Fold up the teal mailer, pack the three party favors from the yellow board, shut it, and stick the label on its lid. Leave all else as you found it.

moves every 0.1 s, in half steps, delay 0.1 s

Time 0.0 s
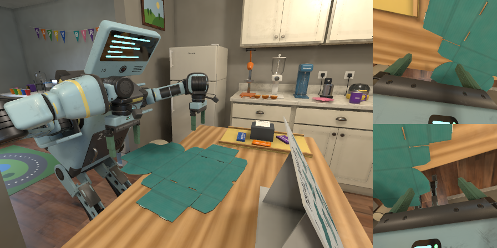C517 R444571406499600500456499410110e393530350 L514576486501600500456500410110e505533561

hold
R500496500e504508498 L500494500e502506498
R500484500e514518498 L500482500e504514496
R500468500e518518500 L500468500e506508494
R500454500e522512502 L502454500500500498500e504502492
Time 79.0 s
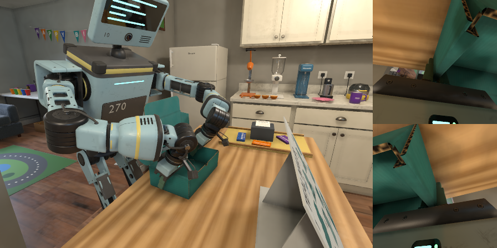C517 R475602395463591520449499414009e422539367 L506597449457586526449500414009e524537509

L502520496
L500528498
L500534498
L498540498498498502508
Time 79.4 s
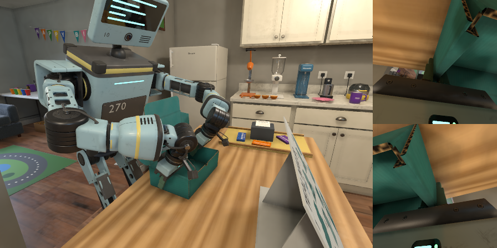C517 R475602395463591520449498414009e422539368 L506597449457586526449500414009e524537509

L496544500498498502500
L494542500
L490542502
L490540504
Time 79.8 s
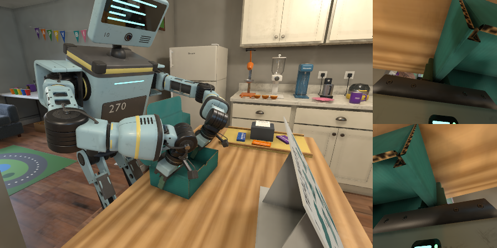C517 R475602395463591520449498414009e422539368 L507600448460588524449500414010e524538510

hold
hold
hold
R490516502510498518515 L494520504508498514514
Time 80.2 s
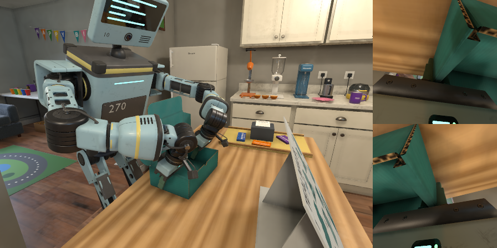C517 R475602395463591520449498414009e422539368 L507600448462590523449500414010e524538510

R496508500 L500504504
R500504500 L502500502
R506498496506498514512 L508490498
R518468488 L530448484504500510500e496470478
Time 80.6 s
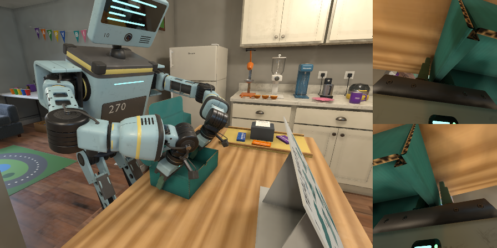C517 R475601395461589522450499414024e423539368 L507600448460588524449500414024e524538510

R532432482e538454516 L554400476502504506500e496442470
R538408478e540430516 L576384497496522496500e502428484
R532408478502504504500e532426516 L588408533490544490540e510436512
R520412478500524502500e508438500 L599446573484558486540e526436558
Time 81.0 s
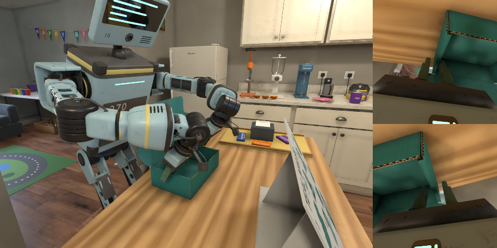C517 R482588392457587523450498413036e429530371 L518582446461588527443500418024e524527506

R510416476498544500500e478452482 L603478601480566484540e533448598
R492424474496554500500 L599496613478570484530e531470624
R480424474496558498500 L595498613474570488500e523484632
R472424472496560498500 L595500613474568492500e513494634
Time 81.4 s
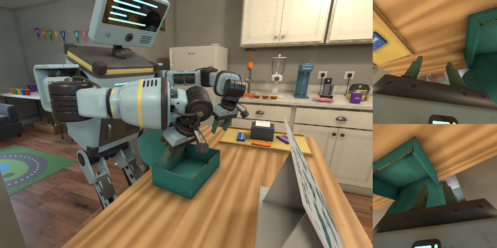C517 R484569386464588532429497430036e426518368 L540574465484595527412499453067e530517525

R470428472498560498500 L595502613474566494500e501500634
R470426474498560498500 L595500611474566498500e489504630
R468424474496560498500 L593500609474566500500e483514614
R464428480496560500500 L587508605480556502500
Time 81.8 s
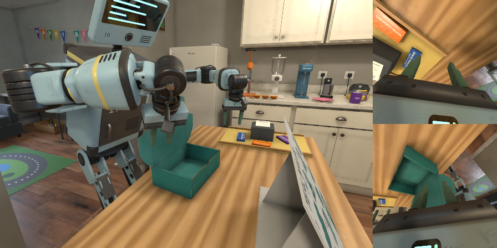C517 R478552380484589542405497469036e410511359 L560573490499599512400498501068e531516554

R460428488498560500500 L581514597484542502500
R454432502498560498500 L554528562490524502500
R450438512496560498500 L524542530
R446442522496560500500 L506532508
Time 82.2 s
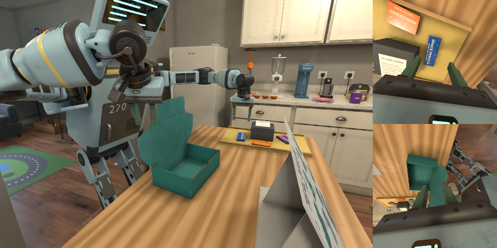C517 R469537378504591542401498513036e392506355 L576576509499600499405499533068e528520569

R444448530498556500500
R450456530500538500500e436486503
R462468524500516500500e460488504 L500502500
R480484514500504500500e484490504
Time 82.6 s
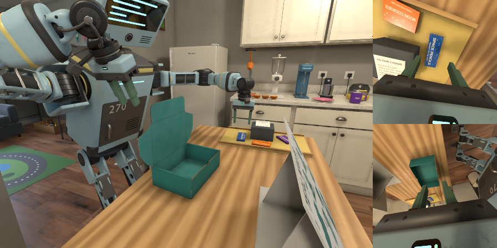C517 R458525384520592535413501550036e375502355 L577580510499600500406499533068e527521569

Re496500500
hold
hold
hold
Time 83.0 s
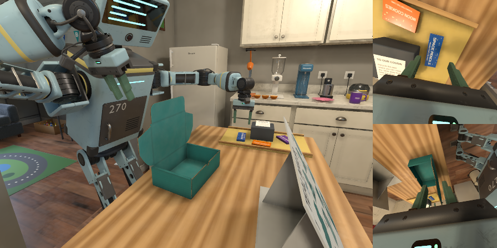C517 R455522386522591534414501551036e373501355 L577580510499600500406499533068e527521569

hold
R500498500
R500498500
hold
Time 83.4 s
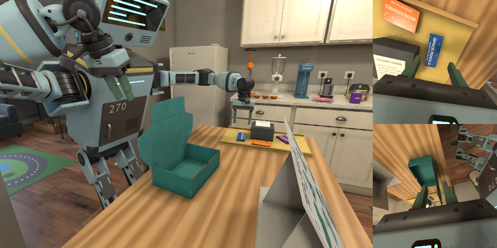C517 R455523386521592534414501551036e373501355 L577580510499600500406499533068e527521569

R500500500
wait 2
L504534508
L506566514
L504580512
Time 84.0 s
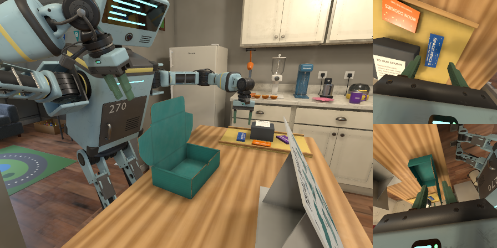C517 R455522386521592534414501551036e373501355 L577582511499600500406499533068e527522569

L502574504500498500500
L500562500e502518490
L500546498e500510494
L500528500
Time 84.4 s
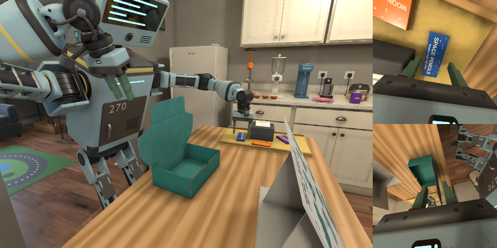C517 R455522386521592534414501551036e373501355 L578597513499600500405499533068e527528567

L498516502
hold
hold
hold
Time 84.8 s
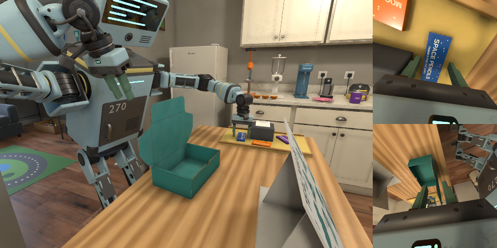C517 R455522386521592534414501551036e373501355 L578602512499600500405499533068e527529567

L500504500500500502470
hold
hold
hold
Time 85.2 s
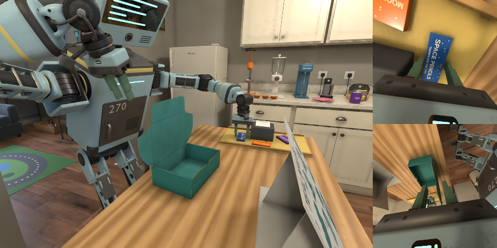C517 R455522386521592534414501551036e373501355 L578602512500600499405500533045e528529567

hold
hold
L500450506
L502394508
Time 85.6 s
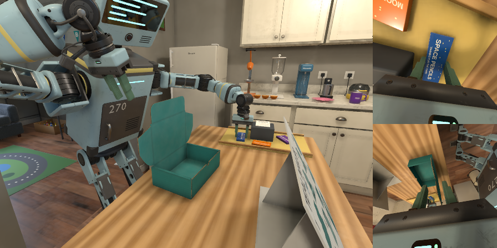C517 R455522386521592534414501551036e373501355 L578601512499600500406499533044e527529567

L504364502500502498500
L494376492502504500500e500452502
L470406462502504500500e504460490
L445442428500506500500e508476476
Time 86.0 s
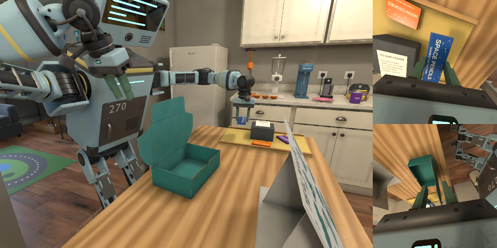C517 R455522386521592534414501551036e373501355 L577574512500600500406500534044e527520570

L427480407500508502500e510492466
L421498401500508502500e512498456
L417514401500508500500e514504446
L419512399500508500500e512504440
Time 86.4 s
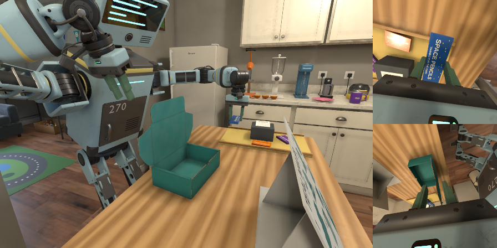C517 R455522386521592534414500551036e373501355 L562571492499600500408499539044e529517562

L417512399500506502500e513504428
L417512397498506502500e511504420
L417514399498508500500e507504416
L419510399500508500500e501504410
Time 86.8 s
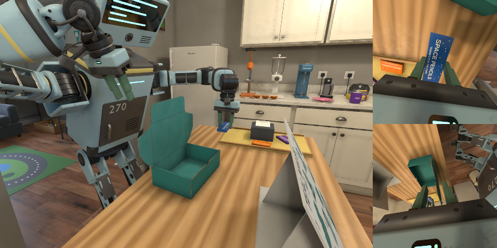C517 R455523386521592534414500551036e373502355 L544574470499600500410499544044e532518547

L419506399500508500500e495504404
L421502397498506502500e489502400
L421500397498506502500e481500398
L421498397500506500500e473498396
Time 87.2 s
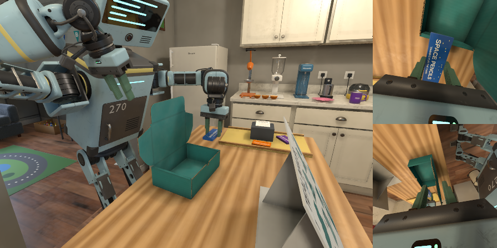C517 R455522386521592534414500551036e373501355 L527575448499600500412499548044e531518527

L419496397e463498392
L421504399e457504398
L431530409e455518410
L443566430e459538430
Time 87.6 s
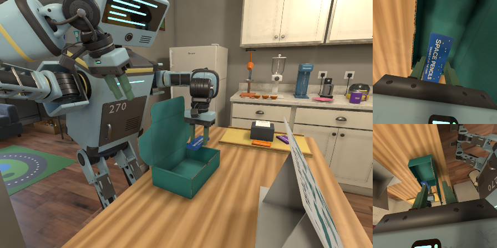C517 R455522386521592534414501551036e373501355 L510575425499600501414499550044e523518504

L466596460498500502500e470552458
L488608486e484558484
L500596500e492550496
L500570502
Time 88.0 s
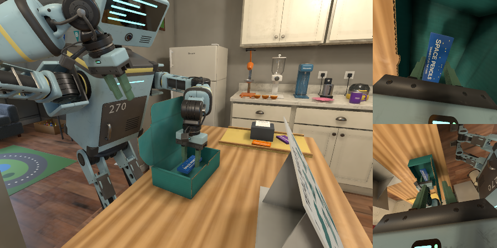C517 R455522386521592534414501551036e373501355 L504595418499600500414498551044e516528493

L500538500
L500520502500500500517
L502508502
hold
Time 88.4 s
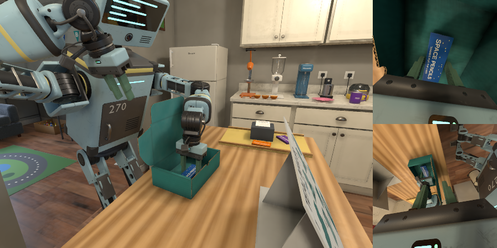C517 R455522386521592534414501551036e373501355 L504603418499600500414499551059e515534492

hold
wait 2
L506450498
L510396498
L516372506e516430512
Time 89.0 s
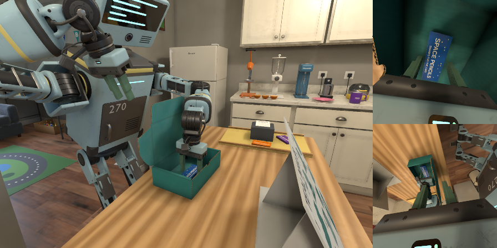C517 R455523386521592534414500551036e373502355 L504599418499600500414499551061e516532493

L522386524e522434526
L538416556e536452556
L551448588e547472586
L559476606500500498500e549486606
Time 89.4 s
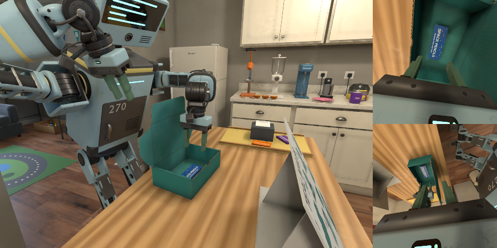C517 R455522385521591534414501551036e373501355 L509576423499600500414499550061e521519500

L561492612e541496610
L559500614e533500614
L559500614e523500616
L559502612e515502614
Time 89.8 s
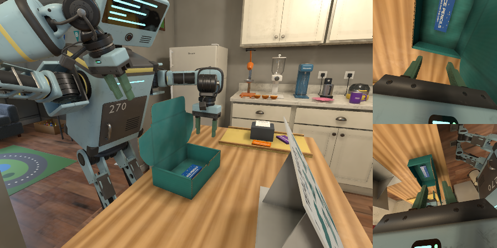C517 R455522386521591534414501551036e373501355 L521572447500600499414500550061e530517524

L561498612e505500612
L559504614e497502610
L559500610
L555502606502500500500
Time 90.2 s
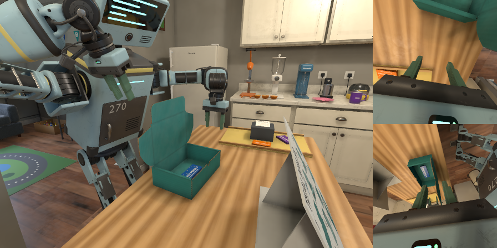C517 R455522386521591534414501551036e373501355 L532572469499600499414499550061e532517549

L553498600
L541500578
L528500552
L514500526
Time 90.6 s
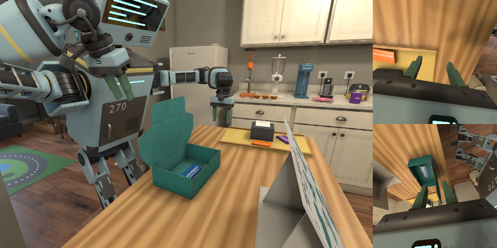C517 R455522386521592534414501551036e373501355 L545572493499600500414499551061e528518567

hold
hold
L500500500
hold
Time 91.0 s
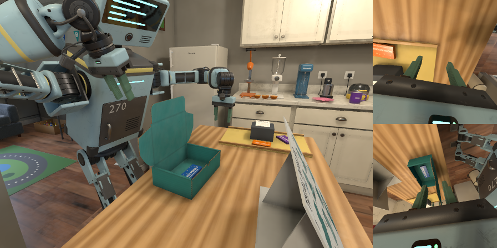C517 R455522386521592534414501551036e373501355 L546572496499600500414499551061e527519570

B499503494
B496508483
B493513471
B490518459
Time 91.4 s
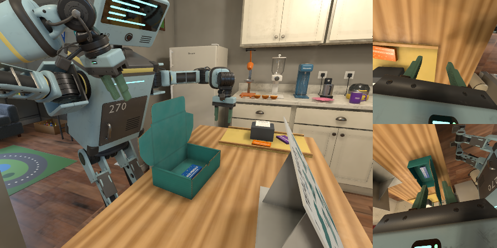C517 R452523386522591534416500554036e370501357 L547572493499600500415499553061e529519569

B488523449
B487527440
B486530433
B484532427
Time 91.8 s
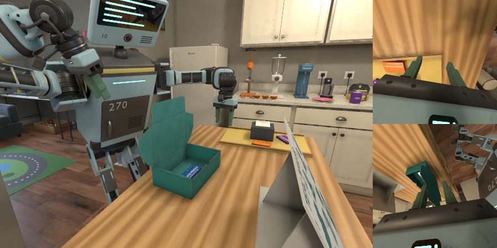C517 R435522391527591530426501567036e352501374 L546572482499600500425499566061e540519560

B483534424
B484535423
B484535422
B484534425
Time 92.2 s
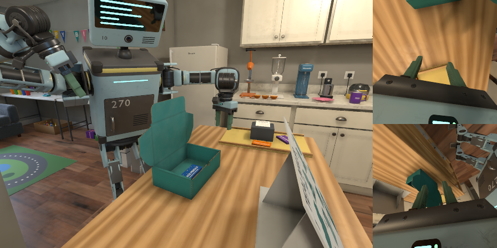C517 R413522403534591523443501582036e329501404 L542572466499600501442499582061e554519544

B485532429
B486529435
B488525443
B490521453
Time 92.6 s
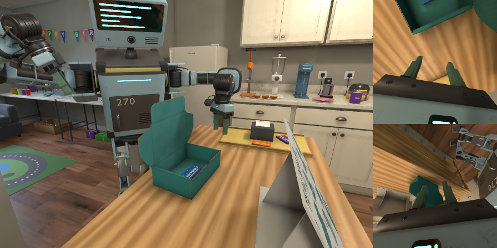C517 R397522418537591515461501592036e314501438 L536572453499600501460499592061e563519525

B492516464
B494510476
B497505488
hold
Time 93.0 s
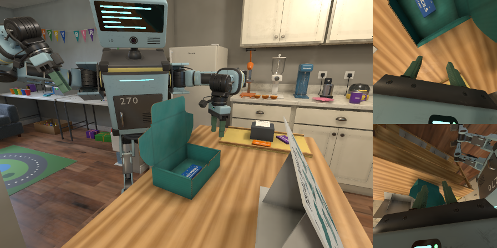C517 R391522425539592511470501595036e309501456 L532572447499600501469499595061e567519515

hold
hold
hold
L508500506500496500500
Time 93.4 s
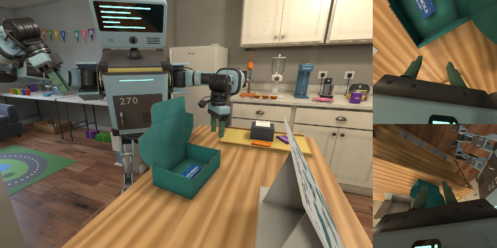C517 R390522425539592512470501595036e309501457 L532572446499600501469499595061e567519514

L552500526500480500500
L598500547500462500500
L620500559500452500500
L623500563500450498521
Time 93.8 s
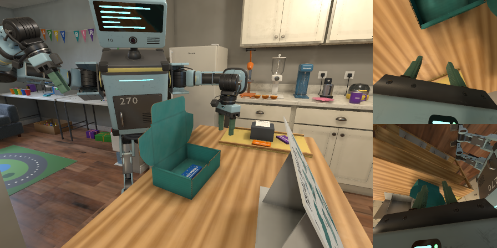C517 R390522425539591512470501595036e309501457 L546572453499600501452499588061e570519523

L622498561500450498500
L622498561500450498500
L622498559500450500500
L622500561500450500500
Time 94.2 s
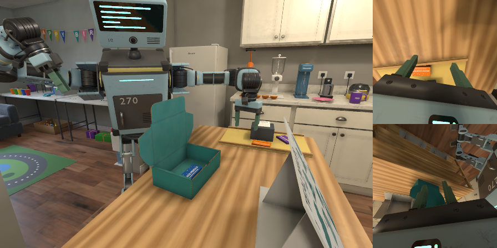C517 R390522425539591512470501595036e309501457 L569572465499600500426499567082e573520542

L620500561500452498500
L620500559500452498500
L622500559502450498500
L622500559500450498500
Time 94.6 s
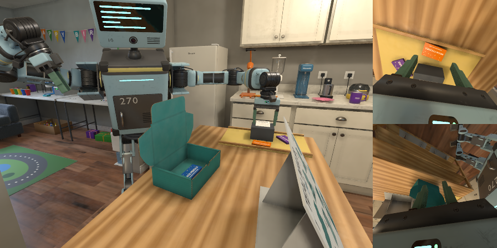C517 R390522425539592511470501595036e309501457 L598572480499600500405499531082e573520552

L620500561500450498500
L620502561500452500500
L608506551500464500500e504494466
L596512545502476498500
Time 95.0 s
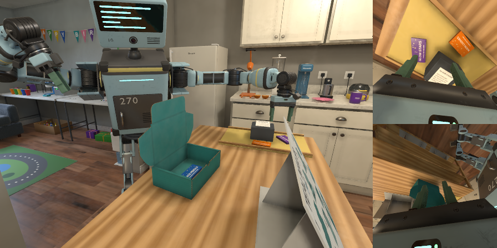C517 R390522425539592511470501595036e309501457 L621572492499600500400499499082e573520551

L568522531500488498500
L534540514500496498500
L512532504
L504514500
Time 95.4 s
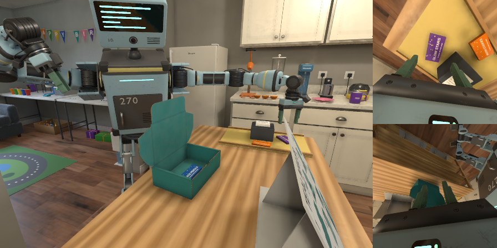C517 R390522425539592511470501595036e309501457 L636578500499600500401499487082e573520543

L500502498
hold
hold
hold
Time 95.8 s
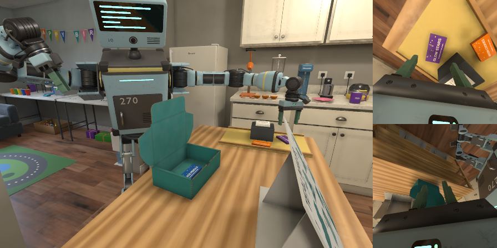C517 R390522425539592512470501595036e309501457 L636579500500600500401500487082e573521543

L498536498
L496570496
L498582496
L500574498
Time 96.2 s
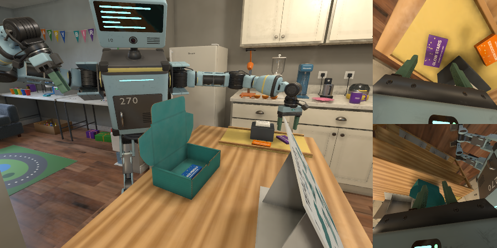C517 R390522425539592512470501595036e309501457 L636588499500600500401500487082e573523542

L500558500500502500500
L498542500
L500526500
L500514500
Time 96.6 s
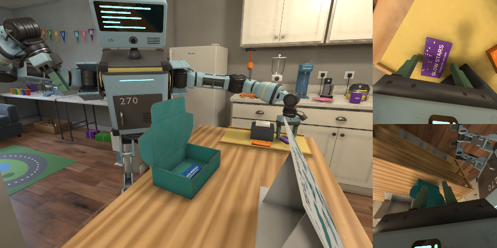C517 R390522425539592512470501595036e309501457 L636599499500600500401500488082e572528539

hold
hold
L500500500500500500467
hold
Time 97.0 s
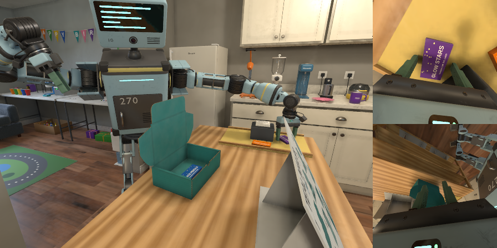C517 R390522425539592511470501595036e309501457 L636601499500600500401500488082e572528538

hold
hold
hold
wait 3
L500444500
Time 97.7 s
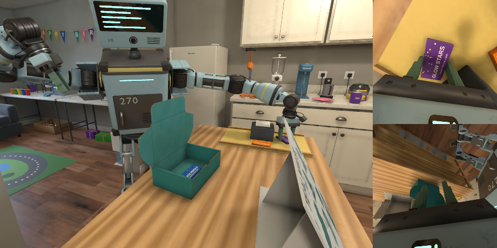C517 R390522425539592512470501595036e309501457 L636601499500600500401500488054e572529538

L500386498
L496362498
L484374494
L456412482502506500500
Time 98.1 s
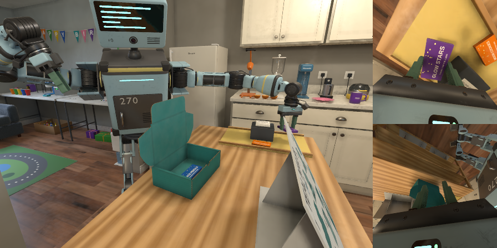C517 R390522425539592512470501595036e309501457 L635582499500600500401500488054e573522543

L428450465502512500500
L406478457500516500500
L390494449500520502500
L380504445500522502500
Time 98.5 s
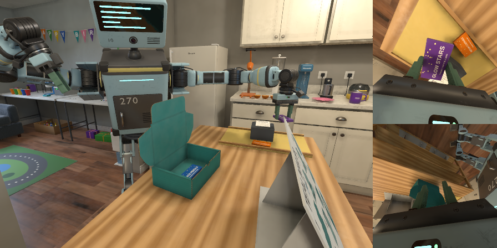C517 R390522425539592512470500595036e309501457 L622569492501600500400501495054e573519551

L376506443500522502500
L376508443500522502500
L376508443500524502500e504496480
L376508443500524502500e504492468
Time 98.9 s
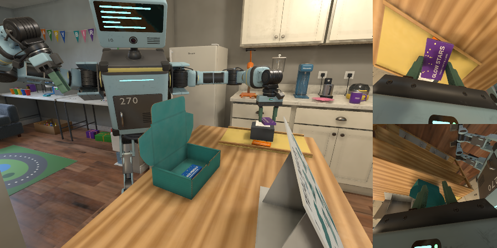C517 R390522425539592512470500595036e309501457 L596570480501600500401501511054e572520553

L378506443500522502500
L376510443502522502500
L378506443500522502500
L378508445500522502500
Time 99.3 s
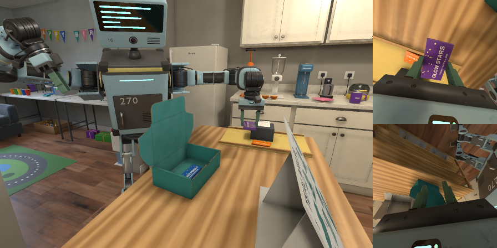C517 R390522425539592512470501595036e309501457 L570571468501600500404501528054e573519544

L378508445500522502500
L380506441500522502500e485496412
L382506439500522502500e477494402
L387504431500518500500e469496398
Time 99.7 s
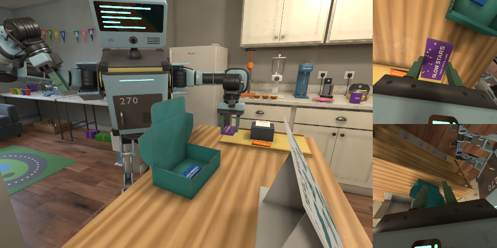C517 R390522425539592512470501595036e309501457 L545573455500600500410500543054e571519527

L397504419500510500500e457500390
L405498407498504502500e447498390
L409502403e437502391
L415510403e427506397
